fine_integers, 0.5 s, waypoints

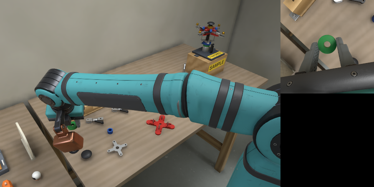R 591 174 938, 28 -19 -94, -57 -82 0, 34. Camera 0 378 1499, 60 -54 -59, -66 -76 2
59087,17409,93835,28596,-8923,5047,3442

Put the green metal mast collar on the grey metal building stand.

58316,6148,100168,23976,-16442,4202,2443
